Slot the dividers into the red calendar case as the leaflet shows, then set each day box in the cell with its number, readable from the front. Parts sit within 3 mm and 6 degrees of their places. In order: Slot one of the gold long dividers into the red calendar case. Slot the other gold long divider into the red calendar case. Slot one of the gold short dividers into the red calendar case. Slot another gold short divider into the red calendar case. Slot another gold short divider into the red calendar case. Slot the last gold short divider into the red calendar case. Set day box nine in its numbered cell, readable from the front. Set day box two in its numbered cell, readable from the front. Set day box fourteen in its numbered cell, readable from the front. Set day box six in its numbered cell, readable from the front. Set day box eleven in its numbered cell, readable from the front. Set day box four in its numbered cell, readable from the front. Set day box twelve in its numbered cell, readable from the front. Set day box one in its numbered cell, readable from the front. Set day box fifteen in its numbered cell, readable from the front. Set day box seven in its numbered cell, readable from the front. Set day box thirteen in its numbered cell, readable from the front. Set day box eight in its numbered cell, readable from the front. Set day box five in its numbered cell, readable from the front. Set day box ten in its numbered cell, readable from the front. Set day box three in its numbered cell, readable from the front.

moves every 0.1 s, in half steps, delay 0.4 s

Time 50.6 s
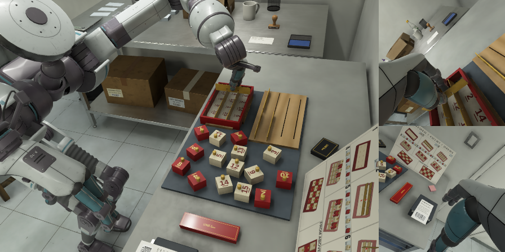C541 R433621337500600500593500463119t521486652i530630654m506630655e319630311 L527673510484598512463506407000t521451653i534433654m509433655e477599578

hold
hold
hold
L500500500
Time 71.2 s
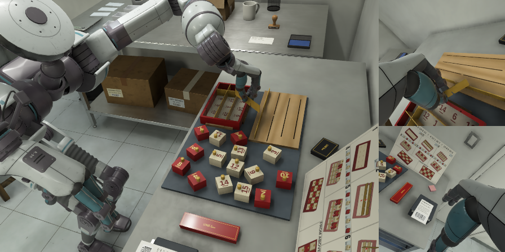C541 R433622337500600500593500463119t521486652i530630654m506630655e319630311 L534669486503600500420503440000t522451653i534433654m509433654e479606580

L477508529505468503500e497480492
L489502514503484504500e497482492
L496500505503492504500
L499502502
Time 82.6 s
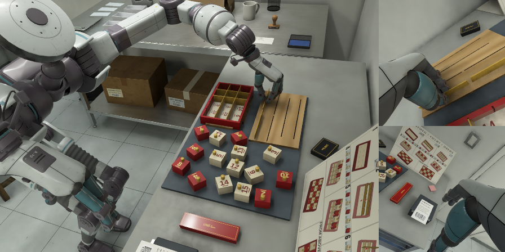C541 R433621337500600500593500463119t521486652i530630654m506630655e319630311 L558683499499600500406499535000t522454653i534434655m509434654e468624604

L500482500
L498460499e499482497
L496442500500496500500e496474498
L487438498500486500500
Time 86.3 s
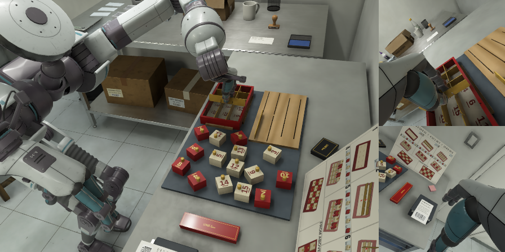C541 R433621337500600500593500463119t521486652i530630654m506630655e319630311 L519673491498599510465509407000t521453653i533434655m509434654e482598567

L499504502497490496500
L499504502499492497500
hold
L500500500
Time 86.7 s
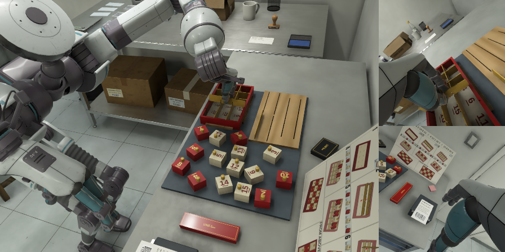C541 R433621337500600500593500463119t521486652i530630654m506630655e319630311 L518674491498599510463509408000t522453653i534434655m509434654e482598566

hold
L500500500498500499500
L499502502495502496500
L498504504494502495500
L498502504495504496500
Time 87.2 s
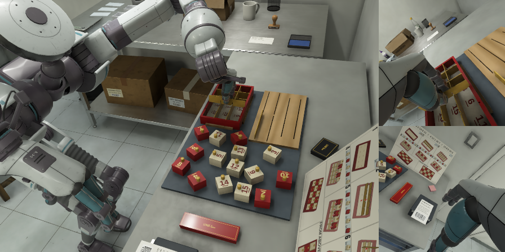C541 R433621337500600500593500463119t521486652i530630654m506630655e319630311 L518674491499600510466509406000t522453653i533434655m509434654e482599566

L501502503497504496500
L502502501499504497500
L501502503499504497500
L501500503499506497500
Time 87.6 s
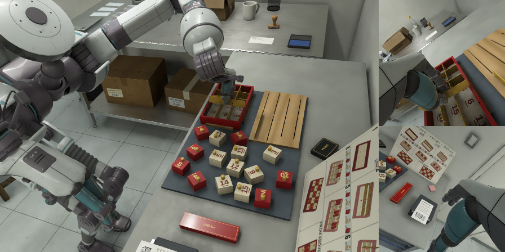C541 R433621337500600500593500463119t521486652i530630654m506630655e319630311 L518675491502600507466507406000t522453653i533434655m509434654e482599568

L500500504499504497500t500494498i499504498m500502499
L497502501499500497500
L497504496499494497500
hold
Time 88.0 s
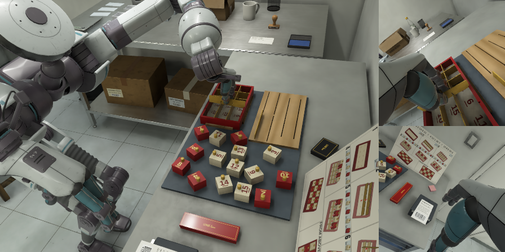C541 R433622337500600500593500463119t521486652i530630654m506630655e319630311 L519675492504600506462507408000t522453653i534434655m509435654e481599570

hold
hold
Lt501492498i499505499m500503499
L500506500501500503500t501488496i499507497m500505497
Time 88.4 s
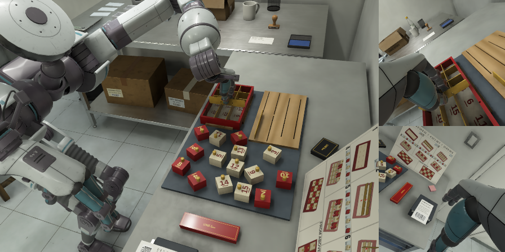C541 R433621337500600500593500463119t521486652i530630654m506630655e319630311 L518675491506600505464507407000t521453653i533434655m509434654e481600571

L500510500499500506500t501487496m499506497
L500512500t501487496i498508497m499507497
L502512501
L501512498e502500496
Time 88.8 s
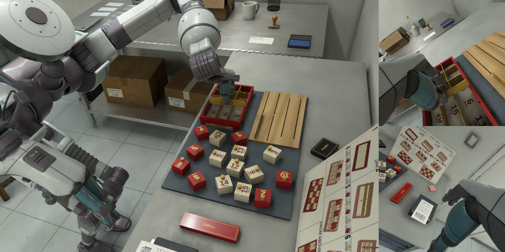C541 R433621337500600500593500463119t521486652i530630654m506630655e319630311 L518675491506600505464507407000t521452653i533434655m509434654e481600570

L501512498e502500496
L500500500e500502500
L502500501
hold
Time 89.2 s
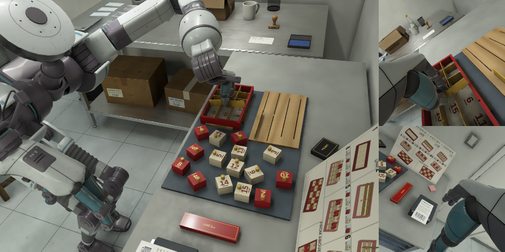C541 R432621337500600500593500463119t521486652i530630654m506630655e319630311 L518677492503600505464506407000t521452653i533435654m509435654e481601571

hold
hold
hold
L501500498
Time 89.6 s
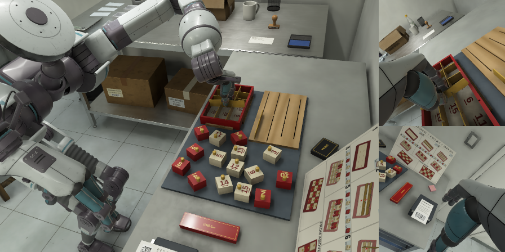C541 R433622337500600500593500463119t521486652i530630654m506630655e319630311 L518677492503600505464506407000t521452653i533435655m509435654e481601571

L501498498
L501498498501500503500
L504502497504502506500
L504510497505502507500
L504514497505502509500
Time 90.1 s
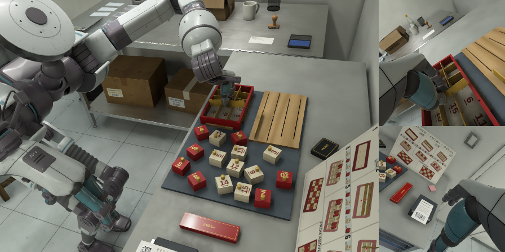C541 R432621337500600500593500463119t521486652i530630654m506630655e319630311 L518677492503600505464506407000t521452653i533435655m509435654e481601571

L504512497506502510500
L504512495506502510500
L502512496
L501512498
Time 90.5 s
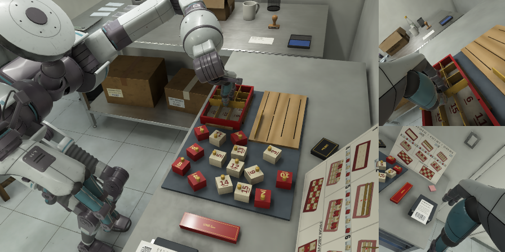C541 R432621337500600500593500463119t521486652i530630654m506630655e319630311 L518678491500600507463506407000t521452653i533435655m509435654e482601569

L500498500
hold
hold
hold
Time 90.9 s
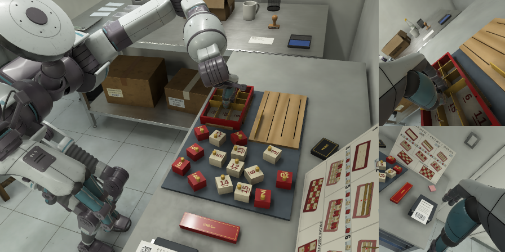C541 R433621337500600500593500463119t521486652i530630654m506630655e319630311 L518680491494599511462508408000t521452653i533435655m509435654e483602566

hold
Lt502487496
L501498498
L501494498
L501496498498500499500
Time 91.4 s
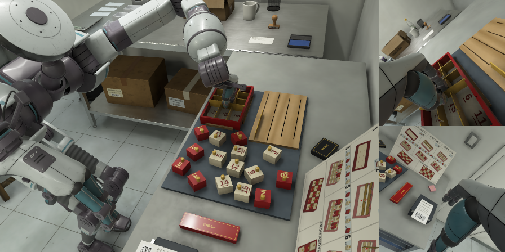C541 R433621337500600500593500463119t521486652i530630654m506630655e319630311 L518680491494599511462508408000t521452653i533435655m509435654e483602566

L500502500497500496500
L500508500496500494500
L500510500498500495500
L500510500
L501510498
L501510498
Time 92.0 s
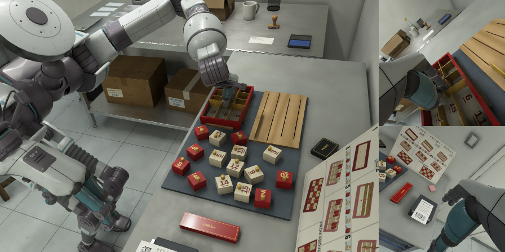C541 R433621337500600500593500463119t521486652i530630654m506630655e319630311 L518679491495599510462507408000t521452653i533435655m509435654e483602567

hold
L503506499
hold
hold
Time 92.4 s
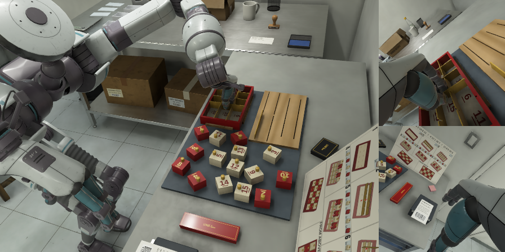C541 R432621337500600500593500463119t521486652i530630654m506630655e319630311 L518681491497600509462507408000t521452653i533435655m509435654e483603567

L501500498
hold
hold
hold
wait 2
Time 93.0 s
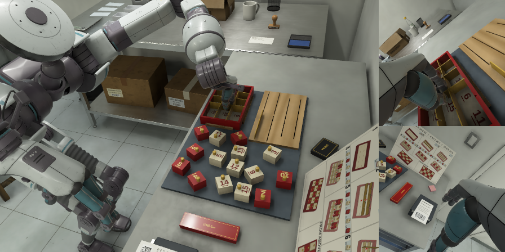C541 R433621337500600500593500463119t521486652i530630654m506630655e319630311 L518682491497600509462507408000t521452653i533435655m509435654e483603567

L503502499t501493497i499504498m500504498
Lt500499500i500501500m500501500
Lt500501500i500499500m500499500
Li500499500
Lt500501500i500498500m500499500
Lm500499500
Lt500504500i500494500m500495500
Lt500507500i501487501m500491500
Lt500505500i501487500m500493500
Lt500502500i501489500
hold
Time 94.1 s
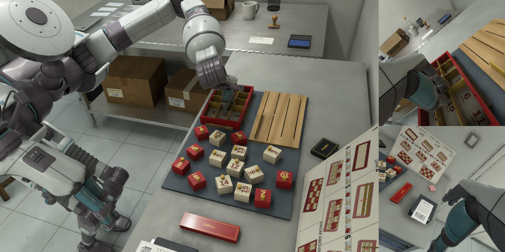C541 R432621337500600500593500463119t521486652i530630654m506630655e319630311 L518682491497600509462507408001t521455653i533433655m509433655e483604567

Li501495501
L502496501
L502488501i502497501
L504474500
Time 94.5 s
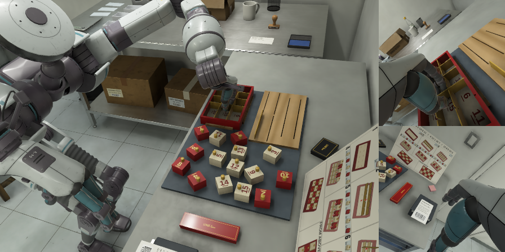C541 R432621337500600500593500463119t521486652i530630654m506630655e319630311 L518682491497600509462507408015t521460653i533424654m509425655e483604567

L504454500500502500500i501500501
L507444495500508500500i501501501
L511454487498518499500i500503500
L518472477498534499500i499504500e491482505
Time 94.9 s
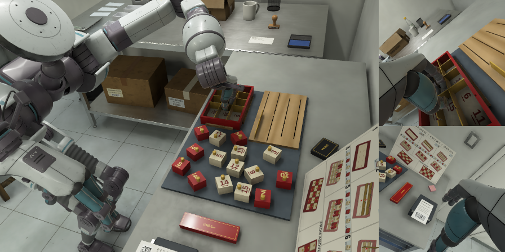C541 R433621337500600500593500463119t521486652i530630654m506630655e319630311 L518681491497600509462507408016t521460653i534421654m509425655e483603568

L528488469496550498500i499503499e491488509
L534498461496560500500e492496516
L538500458496566500500e492504525
L539500457494568499500e492510531
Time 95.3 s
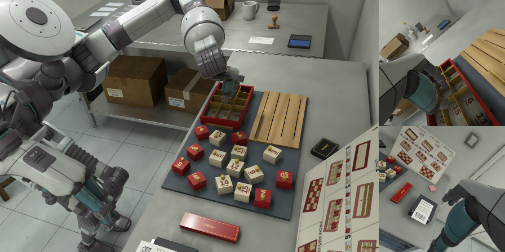C541 R432621337500600500593500463119t521486652i530630654m506630655e319630311 L520671490498600509456507410016t521460653i535422655m509425655e482600569

L539500457494570499500e494530539
L540502459493570501500e498552546
L541506460493570501500e497550543
L542510458492568503500e495534533
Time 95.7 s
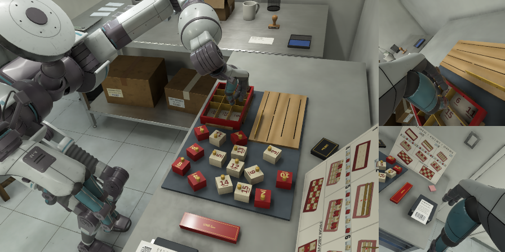C541 R433621337500600500593500463119t521486652i530630654m506630655e319630311 L527670482500600507424505435014t521460653i534425654m509425655e480598571

L541522457492568503500e496530527
L537528460492564503500
L534526467493554501500
L525514476495540502500
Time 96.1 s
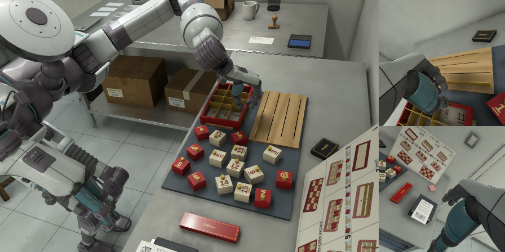C541 R433621337500600500593500463119t521486652i530630654m506630655e319630311 L535670473501600504402502479014t521460653i534425654m509425655e480606577

L513508486496524500500
L505502494496510500500
hold
hold
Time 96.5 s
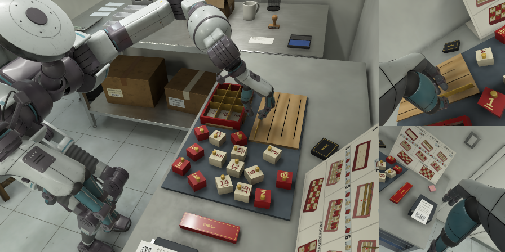C541 R433621337500600500593500463119t521486652i530630654m506630655e319630311 L543675465500600502403499524014t521460653i534425654m509425655e480612580

L500500500500500500500
hold
L500504500
L500512500
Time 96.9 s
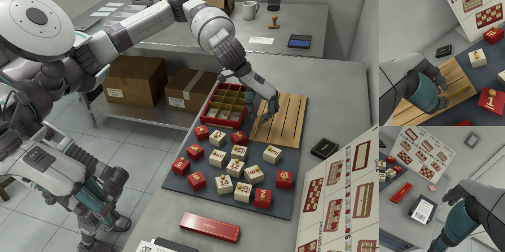C541 R432621337500600500593500463119t521486652i530630654m506630655e319630311 L544676463499600500406499534014t521460653i534425654m509425655e480614581

L500520500e501500498
L502526501
L500526500
L500524500
L500514500
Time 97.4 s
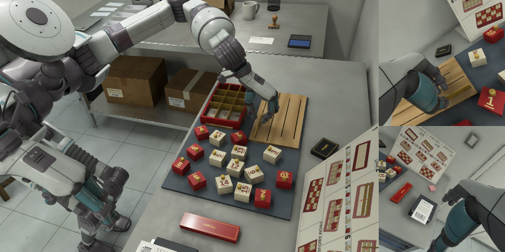C541 R432621337500600500593500463119t521486652i530630654m506630655e319630311 L544677463499600500406499534014t521460653i534425654m509425655e481614581

hold
hold
Lt500498500m500502500
Lt500495500i500504500m500505500
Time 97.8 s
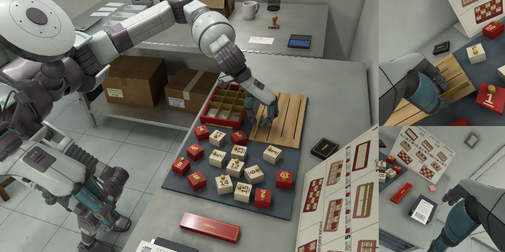C541 R433621337500600500593500463119t521486652i530630654m506630655e319630311 L545682463499600500406499534014t521460653i534425654m509425655e481616581

Lt500495500m500505500
Lt500495500i500504500m500505500
Lt500495500i500504500m500505500
Lt500495500i500504500m500505500
Lt500495500i500504500
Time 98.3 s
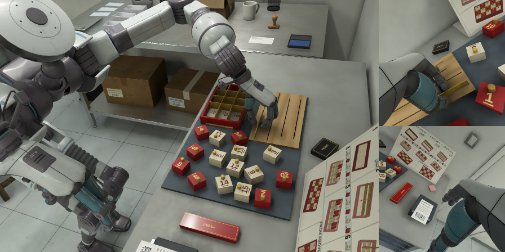C541 R433621337500600500593500463119t521486652i530630654m506630655e319630311 L545683463499600500406499534011t521458653i534425654m509427655e481616581

Lt500500499i500505500m500500499
Lt500496499i499500500m500503499
Lt501492498i499501499m499505498
Lt501490497
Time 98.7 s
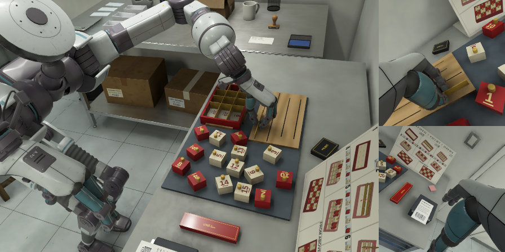C541 R433621337500600500593500463119t521486652i530630654m506630655e319630311 L545683463499600500406499534001t521453654i534431654m509432655e481616581

Li500503499m499506497
L500494500
L500484500
L500462500
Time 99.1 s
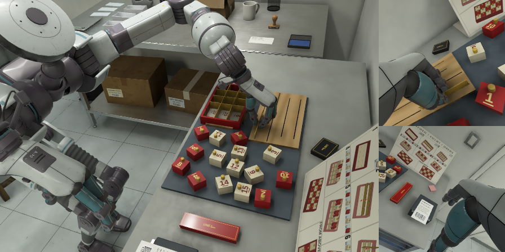C541 R433621337500600500593500463119t521486652i530630654m506630655e319630311 L545683463499600500406499535000t521452654i533432655m509433655e481616581

L497444501500498500500e494474499
L491440505501488498500
L482450509501474498500
L472472516501458498500
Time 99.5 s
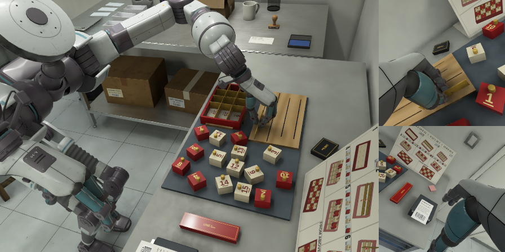C541 R433621337500600500593500463119t521486652i530630654m506630655e319630311 L545680463499600500406499535000t521451653i534433654m509433655e481615581

L463488522501444498500e501476485
L457498526502434496500e504470473
L452498526504430497500e508470464
L452502526505430498500e512474457
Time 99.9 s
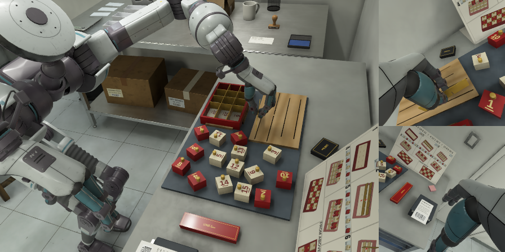C541 R432621337500600500593500463119t521486652i530630654m506630655e319630311 L543670464500600500403500526000t521451653i534433654m509434655e480610581

L452500526505430498500e513474451
L454502527505428498500e514478449
L454502527504428500500e515486451
L454508527506428501500e517494451
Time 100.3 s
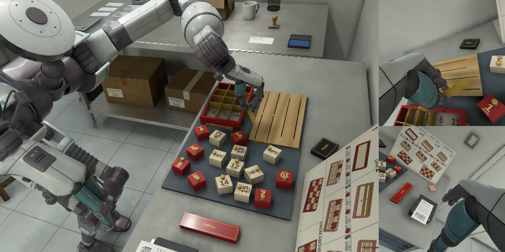C541 R433621337500600500593500463119t521486652i530630654m506630655e319630311 L534668469502600499402502482000t521451653i534433654m509434655e480605577

L455512525506430501500e513486451
L459514520505440503500e505474458
L467508517505450503500e501478470
L478504514504466502500e501488479
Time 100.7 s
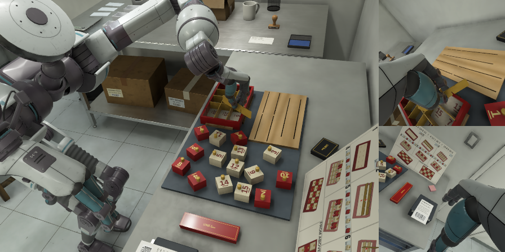C541 R433621337500600500593500463119t521486652i530630654m506630655e319630311 L523669475503600501428504431000t521451653i534433654m509434655e483601567

L489502508504482502500
hold
L500502500501498503500
Lm500504499
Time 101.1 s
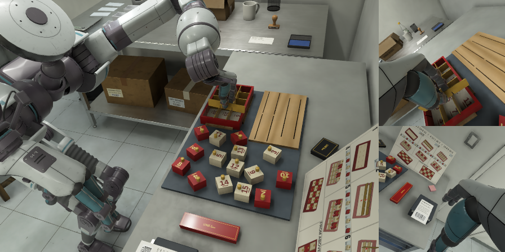C541 R433622337500600500593500463119t521486652i530630654m506630655e319630311 L516671479502600504458505410000t521451653i534433654m509434655e483598562

L500500500
hold
L499502502
L499506502502502501500
